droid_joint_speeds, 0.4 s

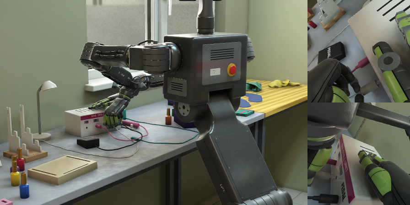R joints 68 16 -85 64 -67 35 138, 548 77 56, -5 34 -94, 37 88 30, 31, tips 55 104 75, 27 145 95, 5 153 102, -18 146 96, -40 123 85. L joints 90 15 -119 90 -98 93 -8, 455 130 29, 5 -7 -100, 7 -99 8, 0, tips 17 -36 106, 19 -54 108, 6 -45 64, -10 -42 57, -22 -42 52. Torso joints 423. Base. Camera -1300 1276 573, 77 -60 -20, -62 -79 0

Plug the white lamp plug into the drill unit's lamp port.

[0.00, 0.00, 0.00, 0.00, 0.00, 0.00, 0.00, 0.84, 0.000, 0.000, 0.000, 0.000, 0.000, 0.000, -0.002, -0.003, -0.002, 0.000, 0.000, 0.000, 0.000, 0.000, 0.000, 0.00, -0.02, 0.00, -0.08, 0.00, -0.01, -0.06, 1.00, 0.000, 0.000, 0.000, 0.000, 0.000, 0.000, 0.000, 0.000, 0.000, 0.000, 0.000, 0.000, 0.000, 0.000, 0.000, 0.000, 0.000, 0.000, 0.000]
